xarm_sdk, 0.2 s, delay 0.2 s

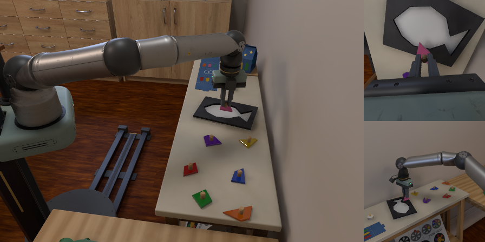R 672 -168 81, 0 0 -100, 96 -29 0, 13. Base. Camera 233 -899 621, 28 75 -60, 94 -34 0
arm.set_servo_cartesian([672.5, -168.1, 81.1, -179.7, 0.0, 73.3])
arm.set_gripper_position(100)
base.move(0.0, 0.0, 0.0)

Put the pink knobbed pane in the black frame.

arm.set_servo_cartesian([717.4, -121.7, 71.5, -180.3, 0.1, 87.4])
arm.set_gripper_position(71)
